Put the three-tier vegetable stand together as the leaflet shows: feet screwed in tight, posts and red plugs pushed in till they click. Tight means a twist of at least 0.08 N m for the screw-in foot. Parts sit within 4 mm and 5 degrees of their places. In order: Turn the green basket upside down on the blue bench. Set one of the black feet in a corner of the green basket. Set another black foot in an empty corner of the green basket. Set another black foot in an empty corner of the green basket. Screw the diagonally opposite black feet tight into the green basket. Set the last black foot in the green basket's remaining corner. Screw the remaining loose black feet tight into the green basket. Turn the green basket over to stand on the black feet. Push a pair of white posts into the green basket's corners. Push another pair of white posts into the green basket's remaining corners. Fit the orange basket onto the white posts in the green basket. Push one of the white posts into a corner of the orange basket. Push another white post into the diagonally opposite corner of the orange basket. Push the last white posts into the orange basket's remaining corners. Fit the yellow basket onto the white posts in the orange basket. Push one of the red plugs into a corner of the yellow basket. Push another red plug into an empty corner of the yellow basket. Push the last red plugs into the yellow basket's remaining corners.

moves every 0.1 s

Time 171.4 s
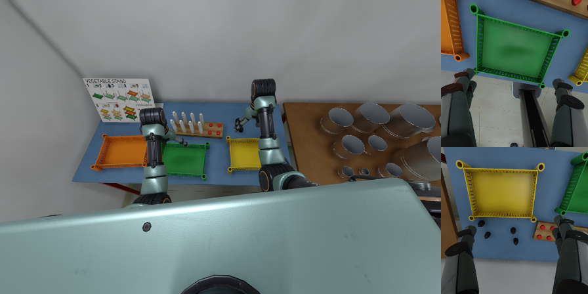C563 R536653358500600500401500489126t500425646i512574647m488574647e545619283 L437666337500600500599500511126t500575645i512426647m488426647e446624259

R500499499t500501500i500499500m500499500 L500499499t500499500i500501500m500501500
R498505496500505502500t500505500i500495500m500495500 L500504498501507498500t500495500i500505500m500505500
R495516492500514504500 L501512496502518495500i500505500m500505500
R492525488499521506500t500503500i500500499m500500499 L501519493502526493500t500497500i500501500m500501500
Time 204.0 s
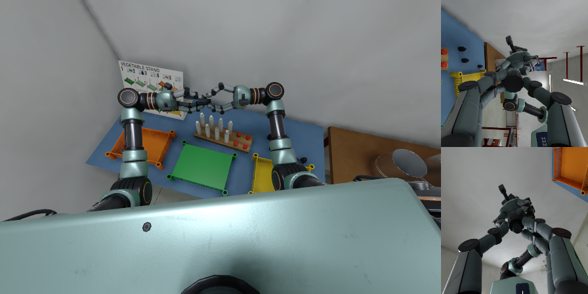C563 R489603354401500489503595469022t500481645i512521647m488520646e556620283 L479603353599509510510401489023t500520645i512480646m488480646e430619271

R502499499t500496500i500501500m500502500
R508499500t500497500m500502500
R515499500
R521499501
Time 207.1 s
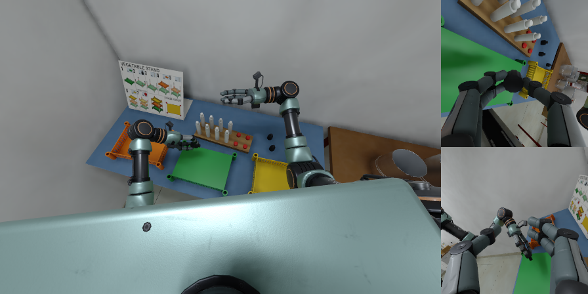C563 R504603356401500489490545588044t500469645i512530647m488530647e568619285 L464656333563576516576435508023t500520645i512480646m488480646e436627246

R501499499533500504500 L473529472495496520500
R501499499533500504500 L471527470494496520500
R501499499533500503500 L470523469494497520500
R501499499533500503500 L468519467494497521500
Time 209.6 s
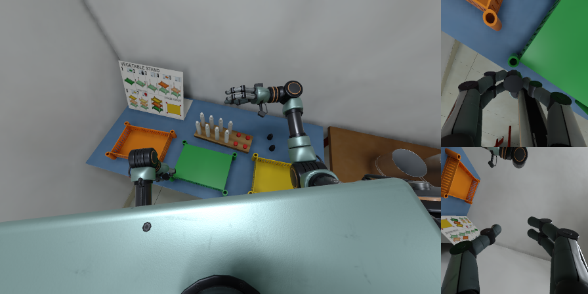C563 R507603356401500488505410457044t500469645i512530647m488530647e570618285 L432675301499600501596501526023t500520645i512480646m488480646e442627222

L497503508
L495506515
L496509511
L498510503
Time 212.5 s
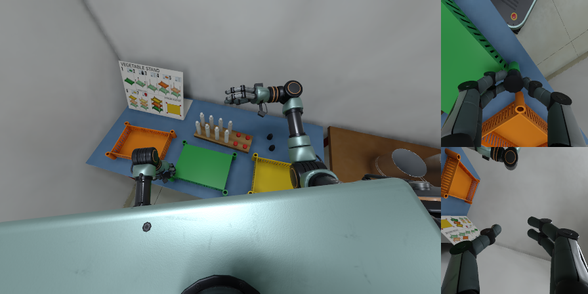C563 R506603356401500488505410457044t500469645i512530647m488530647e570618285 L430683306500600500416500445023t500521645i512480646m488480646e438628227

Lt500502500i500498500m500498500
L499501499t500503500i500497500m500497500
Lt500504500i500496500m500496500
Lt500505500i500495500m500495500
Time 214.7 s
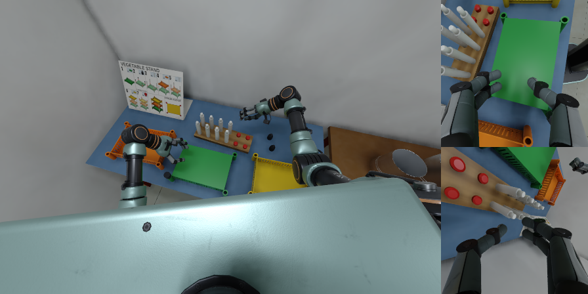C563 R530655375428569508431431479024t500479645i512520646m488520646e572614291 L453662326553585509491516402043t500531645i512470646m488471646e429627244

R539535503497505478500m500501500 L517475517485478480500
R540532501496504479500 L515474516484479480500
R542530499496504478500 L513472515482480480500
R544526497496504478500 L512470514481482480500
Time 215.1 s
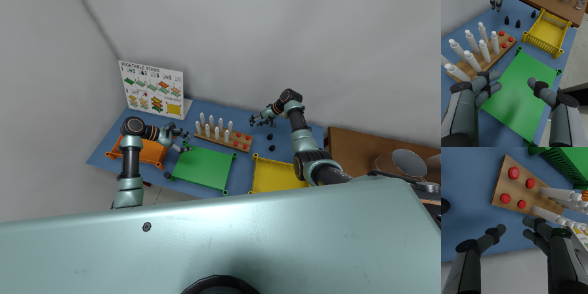C563 R548671376454588507412455488028t500477645i512521647m488522646e572613293 L461651334572568511524490403043t500531645i512470646m488471646e426626251

R546524496496503478500 L510468514480484480500
R546519495496502478500 L508467513479486480500
R544516494496502479500 L506466513477487480500
R535511494497502483500 L504465513476488481500
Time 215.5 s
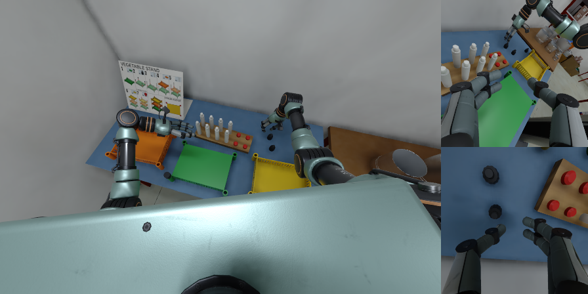C563 R571683374489599502401489494028t500477645i512522647m488522646e573611295 L466635341589545511536447423043t500531645i512470646m488471646e423623257

R524507495498501488500 L503463512476489481500
R513503497499500494500 L500462511475491480500
L498462511475493480500
R501499499500500499500 L497462510475495481500
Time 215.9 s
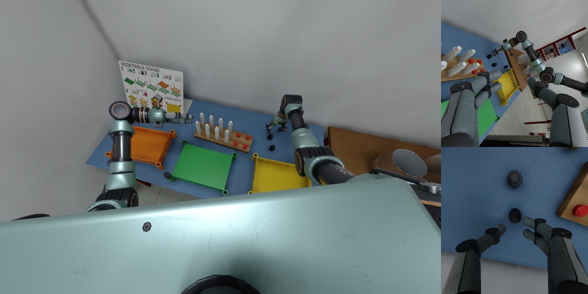C563 R578685373499600500400499495028t500477645i512522647m488522646e573611295 L467620346596525511527417450043t500531645i512470646m488471646e420621263

L495462509475496481500
L495468507479498484500
L496476505485499488500
L498486502492499494500
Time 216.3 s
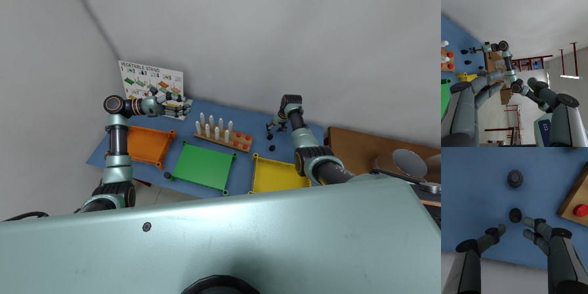C563 R578685373500600500400500495028t500477645i512522647m488522646e573611295 L465605350599503511505402482043t500531645i512470646m488471646e418618267

hold
L501499499499500499500
hold
L500499499
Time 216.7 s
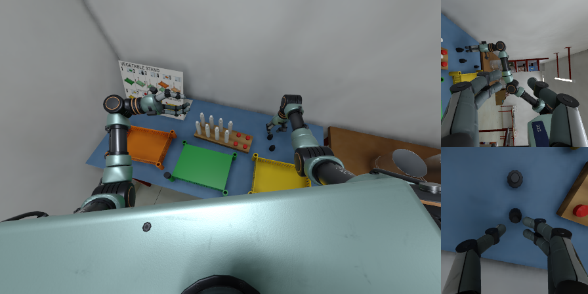C563 R578685373500600500400500495028t500477645i512522647m488522646e573611295 L465603351599500511501401488043t500531645i512470646m488471646e418618267

hold
R500500499
R500508499
R500516499
R500517499
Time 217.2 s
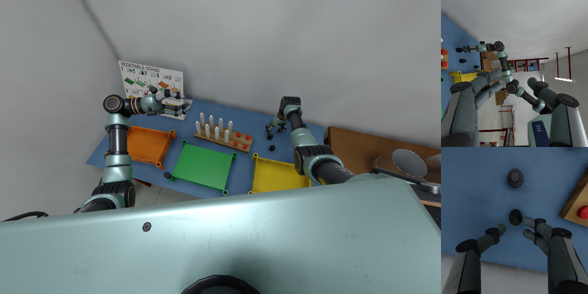C563 R579689374500600500400500495028t500477645i512522647m488522646e572610297 L465603351599500511501401488043t500531645i512470646m488471646e418618267

R500515500t500504500i500497500m500496500
R499511499t500503499i500497499m500498499
R499508498t500503500i500497500m500497500
R500504499t500503499i500497499
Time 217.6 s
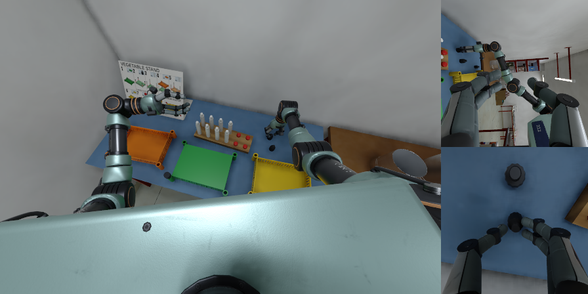C563 R578695373500600500400500495022t500480645i512519646m488519646e571608299 L465603351599500511501401488043t500531645i512470646m488471646e418618267

Rt500506498i500495499m500496499
Rt500501500i500499500m500499500
Rt500503499i500497499m500497499
Rt500502502i500497501m500497501
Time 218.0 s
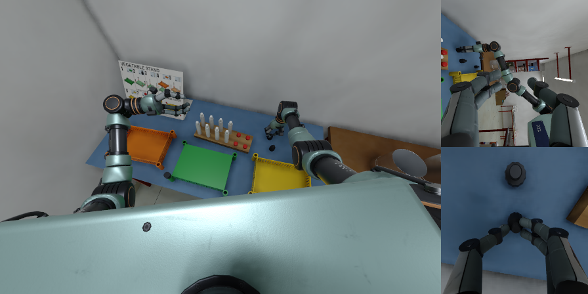C563 R578695374500600500400500495015t500484644i512516646m488517646e571608300 L465603351599500511501401488043t500531645i512470646m488471646e418618267

Rt500502501
Rt500502501i500497501m500497501
Rt500504500i500495500m500495500
Rt500505500i500495500m500495500
Rt500499500i500495500m500499500
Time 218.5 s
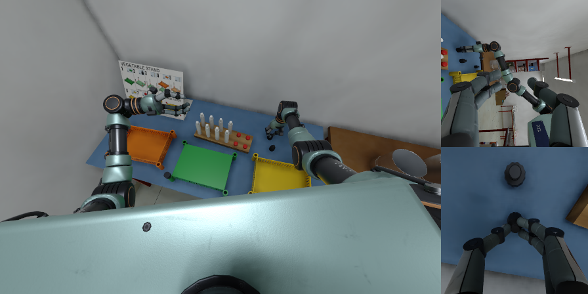C563 R578695374500600500400500495009t500486646i512512647m488513647e571608300 L465603351599500511501401488043t500531645i512470646m488471646e418618267

Rt500503499i500498499m500497499
Rt500507497i500496498m500494498
Rt500512495i500494497m500492497
Rt500512495i500493497m500491496
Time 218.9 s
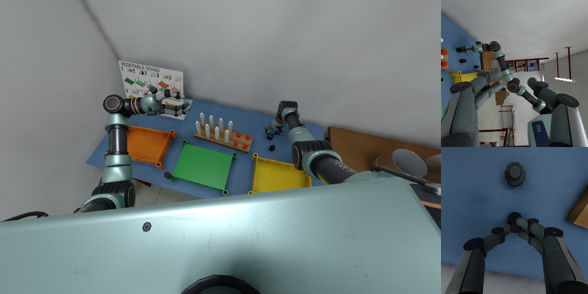C563 R578695374500600500400500495008t500487645i512511646m488513647e571608300 L465603351599500511501401488043t500531645i512470646m488471646e418618267

hold
Rt500508497i500493497m500494498
R500494499t500506498i500494498m500496499
R500487499
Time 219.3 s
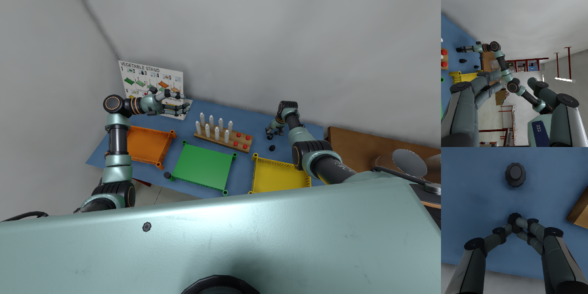C563 R579695374500600500400500495005t500489645i512510646m488510646e571608299 L465603351599500511501401488043t500531645i512470646m488471646e418618267

R500480499
R499478498
R499481498
R500486499
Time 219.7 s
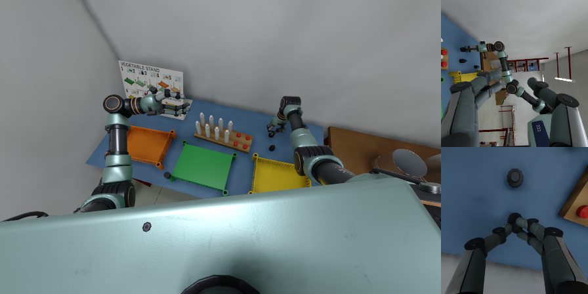C563 R578687374500600500400500495005t500489645i512510646m488511646e573611296 L465603351599500511501401488043t500531645i512470646m488471646e418618267

R500492499
hold
hold
hold
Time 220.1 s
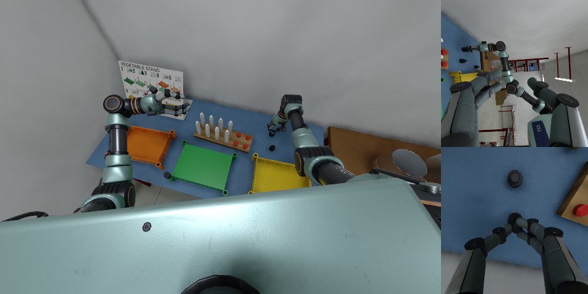C563 R578685373500600500400500495005t500489645i512510646m488511646e573611295 L465603351599500511501401488043t500531645i512470646m488471646e418618267

R492490497501499504500
R483481495501498509500
R474474493502497514500
R468469491502496517500t500508497i500493497m500495498
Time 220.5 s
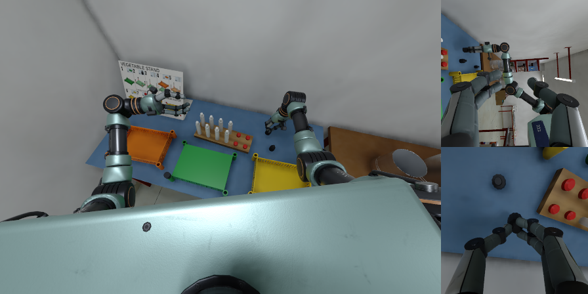C563 R571678372488599502401488492005t500489645i512510646m488511646e575613292 L465603351599500511501401488043t500531645i512470646m488471646e418618267

R465466491502495519500t500509496i500492497m500494498
R464465491502495520500
R463464491502496520500t500509496i500491497m500493498
R464465491502496520500
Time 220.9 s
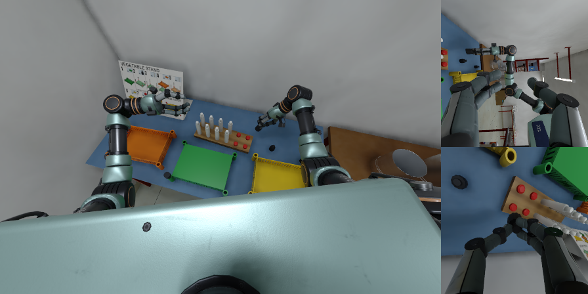C563 R555663369461592503409462485004t500489645i512510646m488510646e578615287 L465603351599500511501401488043t500531645i512470646m488471646e418618267

R464466491503495520500
R463465491503495520500
R464465491502495520500
R464465491502495520500
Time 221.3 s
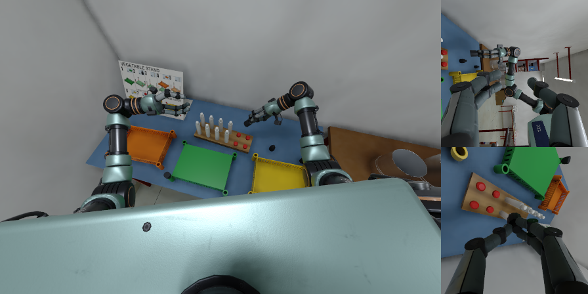C563 R537646365433574502428435476004t500489645i512510647m488510647e579616285 L465603351599500511501401488043t500531645i512470646m488471646e418618267

R463465491502496520500
R464467491502496519500
R464467491502495519500
R463466491503495520500t500508497i500492497m500495498
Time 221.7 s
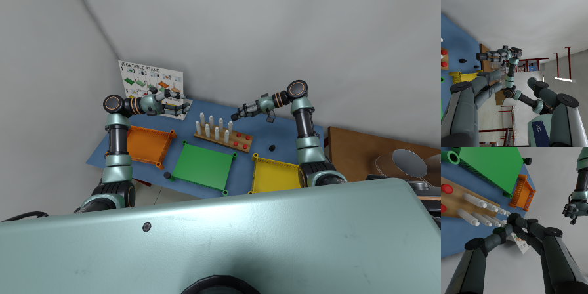C563 R520631361415552499451419470004t500489645i512510647m488510647e576617284 L465603351599500511501401488043t500531645i512470646m488471646e418618267

R463466491503496520500t500507497i500493497m500496498
R463467491502495520500t500508497i500492497m500495498
R463467491502495519500t500506497i500493497m500496498
R463466491503496519500
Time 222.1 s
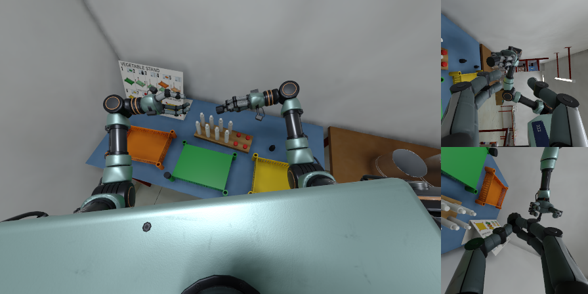C563 R506618358404529495475410465004t500489645i512510647m488510647e568619283 L465603351599500511501401488043t500531645i512470646m488471646e418618267

R464467491503496519500
R467470492502496517500
R474477494502497513500
R482484495502498510500
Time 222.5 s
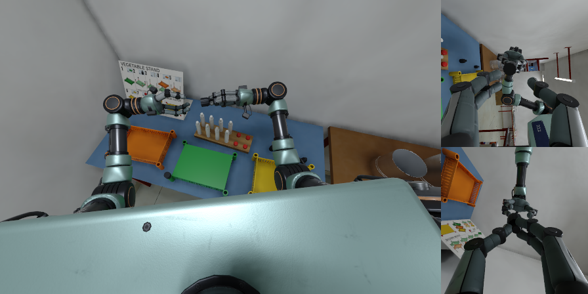C563 R491604355401503490501408460004t500489645i512510646m488510646e558620283 L465603351599500511501401488043t500531645i512470646m488471646e418618267

R492491497
R498496498500499502500
hold
hold
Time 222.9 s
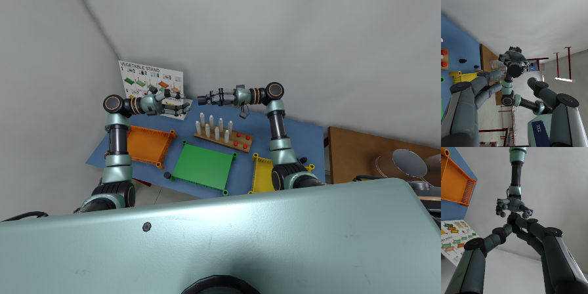C563 R489603354401500489505408460004t500489645i512510646m488510646e556620283 L465603351599500511501401488043t500531645i512470646m488471646e418618267

hold
L511499500501500498500
L521500501501501495500
L525500502501501495500
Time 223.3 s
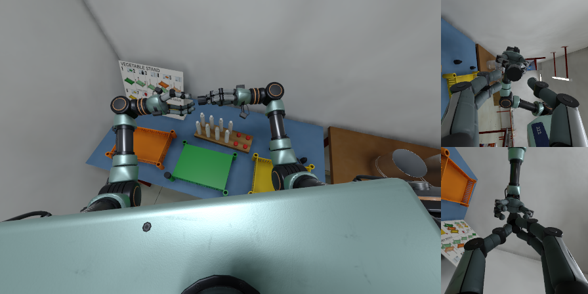C563 R489603354401500489504408460004t500489645i512510646m488510646e556620283 L469603352599496511497401487043t500531645i512470646m488471646e422619268

L524499502500501497500
L521498501500500498500
L517498500
L509499499
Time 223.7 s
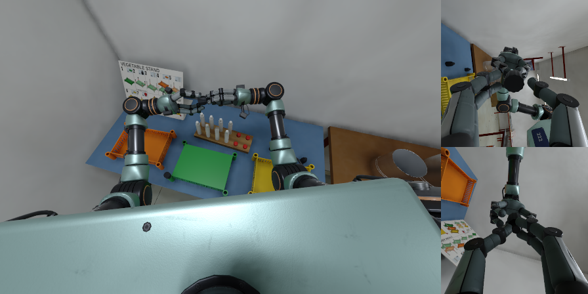C563 R489603354401500489504408460004t500489645i512510646m488510646e555620283 L478603353599492510494401487043t500531645i512470646m488471646e430620269

hold
L500499499
Lt500496500i500504500m500504500
Lt500488500i500511500m500511500
Li500511500m500511500
